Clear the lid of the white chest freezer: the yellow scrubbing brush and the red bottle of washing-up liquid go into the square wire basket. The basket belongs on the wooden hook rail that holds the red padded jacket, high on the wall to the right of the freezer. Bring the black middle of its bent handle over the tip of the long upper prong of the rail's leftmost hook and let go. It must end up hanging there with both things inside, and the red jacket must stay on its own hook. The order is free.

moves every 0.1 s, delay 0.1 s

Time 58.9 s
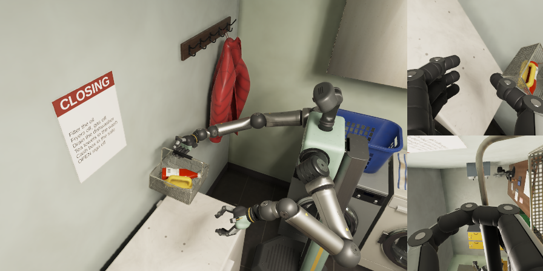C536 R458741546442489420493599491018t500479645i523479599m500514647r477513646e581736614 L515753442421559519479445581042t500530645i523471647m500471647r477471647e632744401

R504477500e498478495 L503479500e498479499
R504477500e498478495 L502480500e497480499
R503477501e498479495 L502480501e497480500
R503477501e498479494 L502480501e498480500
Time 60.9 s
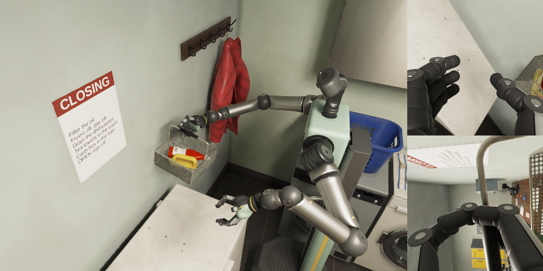C536 R469713561427489433492599493018t500479645i523479599m500514647r477512646e593718641 L515738442421559519479445581042t500530645i523471647m500471647r477471647e633727401

R528465535500513501500
R527465535500513500500
R527464536499513500500e527486527
R527466536499513500500e525486523
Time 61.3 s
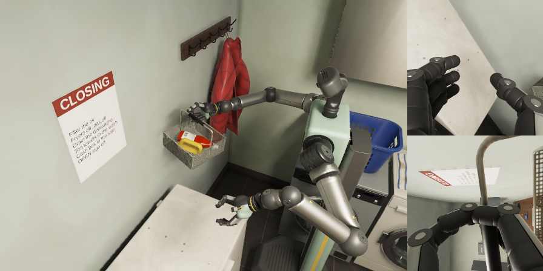C536 R479700578415489449490599495017t500479645i523479599m500514647r477512646e606713656 L515738442421559519479445581042t500530645i523471647m500471647r477471647e633727401

R527466537500513500500e525485521
R527465537500514500500e526484520
R527467537499514500500e523484516
R526466536499513500500e523484515
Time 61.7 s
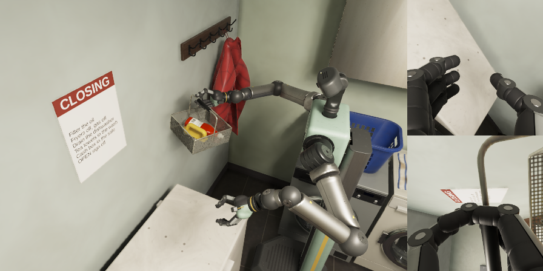C536 R490687594406488468488599497018t500479645i523479599m500514647r477512646e618707666 L515738442421559519479445581042t500530645i523471647m500471647r477471647e633727401

R526467536500513500500e522483513
R527465537500514500500e522483512 Le496499499
R526467536499514499500e521483510 Le496499499
R526465537499514500500e519481507
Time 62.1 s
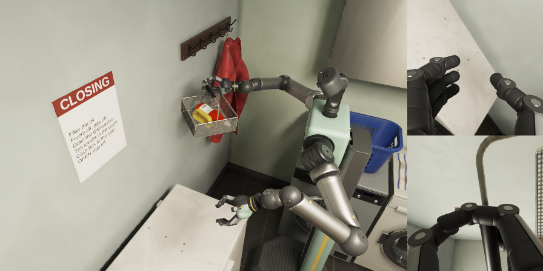C536 R501674610402487487487599500017t500479645i523479599m500514647r477512646e628701672 L515738442421559519479445581042t500530645i523471647m500471647r477471647e633727401

R526466536500514500500e518483506 Le498500499
R526467537500514500500e515482505
R526465538499514500500e513481503
R526466537499514500500e511482501
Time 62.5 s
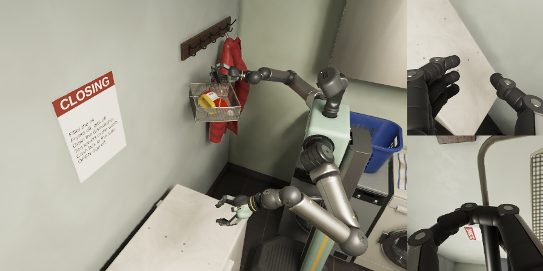C536 R511660627401487507487599503018t500479645i523479599m500514647r477512646e637694675 L515738442421559519479445581042t500530645i523471647m500471647r477471647e633727401

R526466537499514500500e509482500
R524468534499513499500
R521472529499512499500
R518477524499510500500
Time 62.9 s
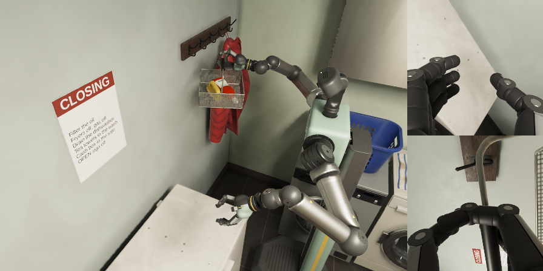C536 R522648643405486527487599505017t500479645i523479599m500514647r477512646e642686676 L516738442421559519479445581042t500530645i523471647m500471647r477471647e633727401

R514480520499508500500
R510485515499506500500
R508488509499504500500
R505494503
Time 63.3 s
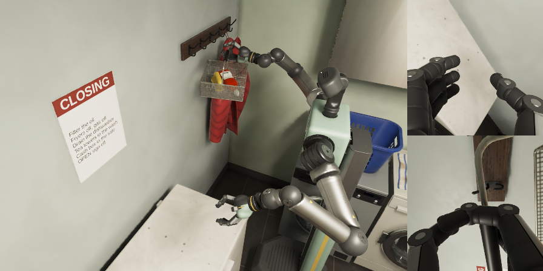C536 R528640652409486538487599506017t500479645i523479599m500513647r477512646e643683676 L516738442421559519479445581042t500530645i523471647m500471647r477471647e633727401

R503495500
hold
hold
hold
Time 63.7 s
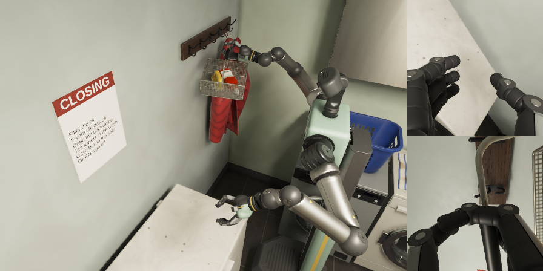C536 R528639654409486539488599506017t500479645i523479599m500513647r477512646e642682675 L516738442421559519479445581042t500530645i523471647m500471647r477471647e633727401

hold
R502497498
hold
R502497498
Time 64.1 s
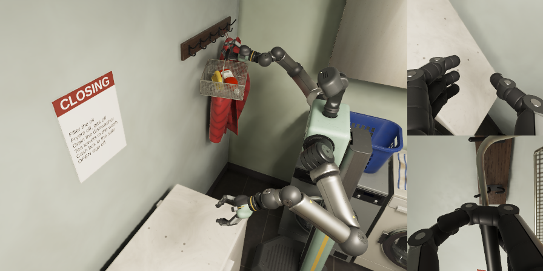C536 R528639653409486539488599506017t500479645i523479599m500513647r477512646e642682675 L516738442421559519479445581042t500530645i523471647m500471647r477471647e633727401

hold
hold
R498496502499501500500
R493494505
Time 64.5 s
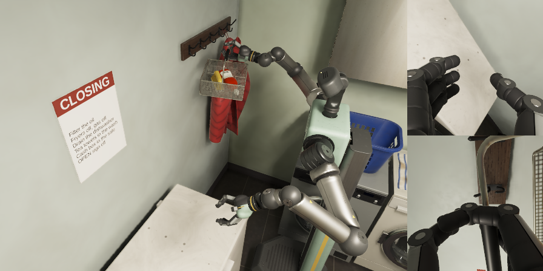C536 R528639653409486539488599506017t500479645i523479599m500514647r477512646e642682675 L515738442421559519479445581042t500530645i523471647m500471647r477471647e633727401

R487493508499502501500
R482491510
R477491512500502501500
R476490513500503501500
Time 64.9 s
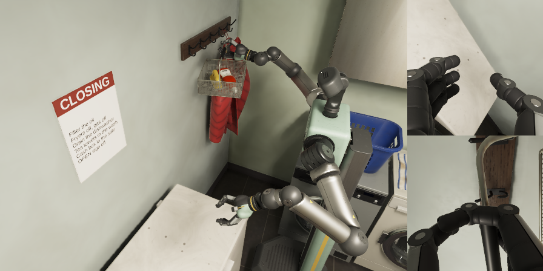C536 R522638657410486542487599506017t500479645i523479599m500514647r477512646e639682674 L516738442421559519479445581042t500530645i523471647m500471647r477471647e633727401

R476490513500503501500
R477488513500503502500
R478488512500503502500
R480487511
